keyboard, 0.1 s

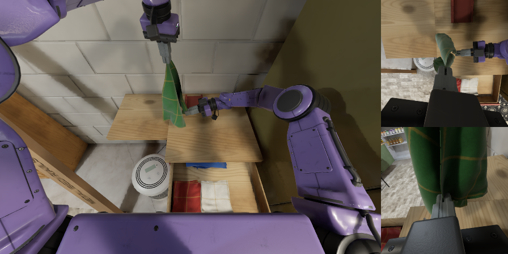R -18 503 457, -95 31 -10, -10 0 99, 2. L -83 221 455, 0 98 21, 98 4 -21, 2. Base. Head 0 54. Camera 1530, 0 81 58, 100 0 0

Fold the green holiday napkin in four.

R> x2 L> x2
